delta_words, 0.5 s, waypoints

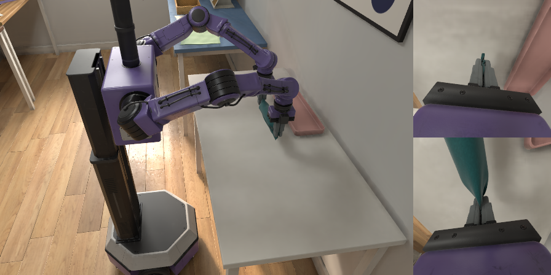R 281 794 977, 0 100 1, 99 0 11, 7. L 246 794 1211, 0 100 0, 99 0 10, 7. Base. Camera 893, -1 64 77, 100 1 0

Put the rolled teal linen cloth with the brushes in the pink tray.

R up 3 tipaway 0 close 1 L up 4 tipaway 0 close 1 B500500500
